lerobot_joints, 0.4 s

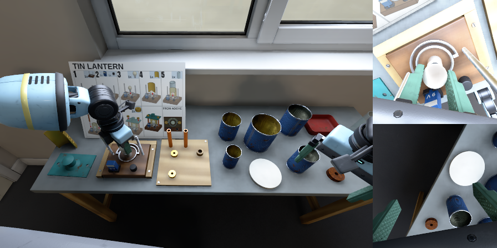R joints 118 69 -89 130 -91 90 -74, 392 -296 206, 1 1 -100, 70 71 1, 110. L joints 121 47 -115 103 87 -67 -157, 491 258 79, -2 0 -100, -55 -83 1, 33. Torso joints 384. Base. Head 6 50. Camera 199 8 582, 64 7 -77, 11 -99 0
{"right_j1.pos": 117.8, "right_j2.pos": 68.8, "right_j3.pos": -89.2, "right_j4.pos": 130.0, "right_j5.pos": -90.5, "right_j6.pos": 89.7, "right_j7.pos": -74.0, "right_grip.pos": 100, "left_j1.pos": 120.9, "left_j2.pos": 46.9, "left_j3.pos": -115.4, "left_j4.pos": 103.2, "left_j5.pos": 86.7, "left_j6.pos": -67.1, "left_j7.pos": -157.0, "left_grip.pos": 30, "t1.pos": 384.0, "forward.pos": 0.0, "left.pos": 0.0, "turn_left.pos": 0.0, "pan.pos": 6.1, "tilt.pos": 49.9}

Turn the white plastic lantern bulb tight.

{"right_j1.pos": 117.8, "right_j2.pos": 68.8, "right_j3.pos": -89.2, "right_j4.pos": 130.0, "right_j5.pos": -90.5, "right_j6.pos": 89.7, "right_j7.pos": -74.0, "right_grip.pos": 100, "left_j1.pos": 120.8, "left_j2.pos": 47.0, "left_j3.pos": -115.4, "left_j4.pos": 103.2, "left_j5.pos": 86.7, "left_j6.pos": -67.1, "left_j7.pos": -156.6, "left_grip.pos": 40, "t1.pos": 384.0, "forward.pos": 0.0, "left.pos": 0.0, "turn_left.pos": 0.0, "pan.pos": 6.1, "tilt.pos": 49.9}
